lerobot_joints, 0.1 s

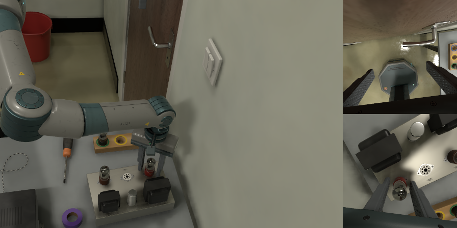R joints 51 82 -66 97 83 -76 136, 474 -615 75, 0 0 -100, -85 53 0, 49. L joints 108 5 -84 93 -72 96 -90, 514 -95 383, 0 0 -100, 0 -100 0, 128. Torso joints 708. Camera 225 -1294 1063, 27 65 -71, 96 -25 14
{"right_j1.pos": 51.2, "right_j2.pos": 82.5, "right_j3.pos": -65.8, "right_j4.pos": 96.8, "right_j5.pos": 83.3, "right_j6.pos": -76.1, "right_j7.pos": 136.0, "right_grip.pos": 38, "left_j1.pos": 108.0, "left_j2.pos": 4.7, "left_j3.pos": -84.5, "left_j4.pos": 92.6, "left_j5.pos": -71.7, "left_j6.pos": 95.8, "left_j7.pos": -90.2, "left_grip.pos": 100, "t1.pos": 708.2}

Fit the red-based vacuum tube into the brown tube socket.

{"right_j1.pos": 52.1, "right_j2.pos": 83.0, "right_j3.pos": -64.9, "right_j4.pos": 97.4, "right_j5.pos": 83.9, "right_j6.pos": -77.8, "right_j7.pos": 136.0, "right_grip.pos": 38, "left_j1.pos": 108.0, "left_j2.pos": 4.7, "left_j3.pos": -84.5, "left_j4.pos": 92.7, "left_j5.pos": -71.7, "left_j6.pos": 95.8, "left_j7.pos": -90.2, "left_grip.pos": 100, "t1.pos": 708.2}
